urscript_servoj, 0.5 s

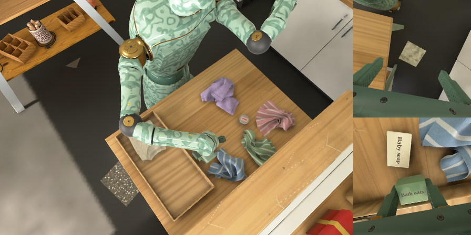R joints 108 40 -89 84 -127 109 -81, 625 -243 51, 0 0 -100, 100 1 0, 49. L joints 118 -17 63 125 13 139 13, 357 435 222, 0 0 -100, 0 100 0, 110. Torso joints 137. Base. Camera 699 -430 1011, -28 20 -94, 61 79 -1
servoj([1.8765, 0.7048, -1.5499, 1.4724, -2.2123, 1.8992, -1.4191]) # right
rq_move(141) # right
servoj([2.0531, -0.2882, 1.1048, 2.1785, 0.2235, 2.4293, 0.2194]) # left
rq_move(0) # left
set_torso([0.137])
set_base([0.000, 0.000, 0.0000])

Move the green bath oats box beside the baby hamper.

servoj([1.8307, 0.7072, -1.5460, 1.4649, -2.2179, 1.8473, -1.4025]) # right
rq_move(153) # right
set_base([0.000, 0.000, 0.0001])
